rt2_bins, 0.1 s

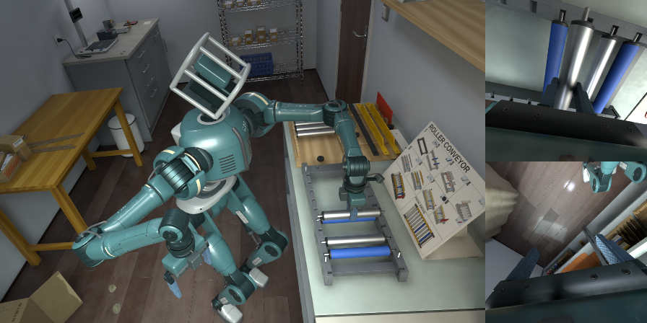R 279 -420 201, 0 0 -100, 0 100 0, 110. L 524 89 112, 0 1 -100, 59 -81 -1, 31. Base. Camera 770 -695 972, -53 59 -61, 79 60 -12

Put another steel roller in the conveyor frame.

0 128 128 128 128 128 128 0 129 126 124 128 128 128 255 128 128 128
